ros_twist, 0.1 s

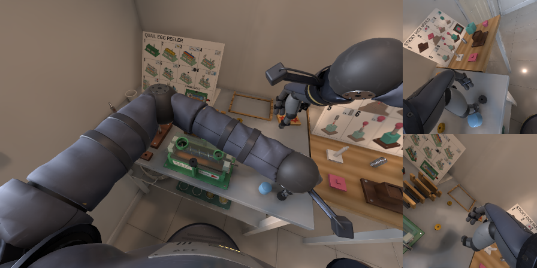R 437 -180 241, -1 -1 -100, 100 -8 -1, 36, tips 15 21 124, 24 73 125, 7 72 125, -10 40 66, -21 39 59. L 296 -247 87, 0 0 -100, -51 86 0, 41, tips 15 -19 124, 24 -74 125, 7 -75 125, -10 -40 66, -21 -39 60. Base. Head 6 52. Camera 125 8 541, 61 7 -79, 11 -99 0

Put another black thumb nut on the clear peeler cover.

right_twist: {linear: {x: 0.000, y: 0.000, z: 0.000}, angular: {x: 0.00, y: 0.00, z: 0.00}}
right_gripper: {position: 0.036}
right_thumb: {thumb_x: 0.000, thumb_y: 0.000, thumb_z: 0.000}
right_index: {index_x: 0.000, index_y: 0.000, index_z: 0.000}
right_middle: {middle_x: 0.000, middle_y: 0.000, middle_z: 0.000}
right_ring: {ring_x: 0.000, ring_y: 0.000, ring_z: 0.000}
right_little: {little_x: 0.000, little_y: 0.000, little_z: 0.000}
left_twist: {linear: {x: 0.002, y: 0.008, z: -0.143}, angular: {x: 0.01, y: 0.01, z: -0.09}}
left_gripper: {position: 0.040}
left_thumb: {thumb_x: 0.000, thumb_y: 0.000, thumb_z: 0.000}
left_index: {index_x: 0.000, index_y: 0.000, index_z: 0.000}
left_middle: {middle_x: 0.000, middle_y: 0.000, middle_z: 0.000}
left_ring: {ring_x: 0.000, ring_y: 0.000, ring_z: 0.000}
left_little: {little_x: 0.000, little_y: 0.000, little_z: 0.000}
cmd_vel: {linear: {x: 0.000, y: 0.000}, angular: {z: 0.00}}
head: {pan: 0.00, tilt: 0.00}
